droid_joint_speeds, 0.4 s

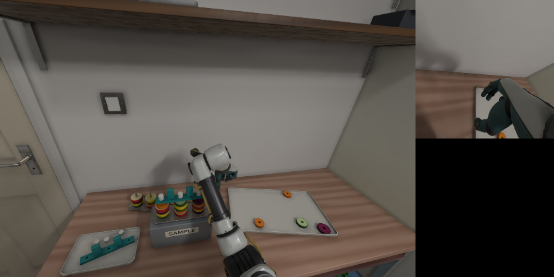R joints 40 15 96 -18 -107 44, 538 -401 141, 0 1 -100, 51 -86 0, 49, tips 15 15 124, 24 78 125, 6 78 125, -10 40 66, -21 39 59. Torso joints 292. Base. Camera 111 -52 622, 76 -48 -44, -52 -86 4

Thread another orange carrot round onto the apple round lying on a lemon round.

[-0.62, 0.54, 0.41, 0.45, -0.09, 0.65, 0.49, 0.000, 0.000, 0.000, 0.000, 0.000, 0.000, 0.000, 0.000, 0.000, 0.000, 0.000, 0.000, 0.000, 0.000, 0.000, 0.000, 0.000, 0.000, 0.000]
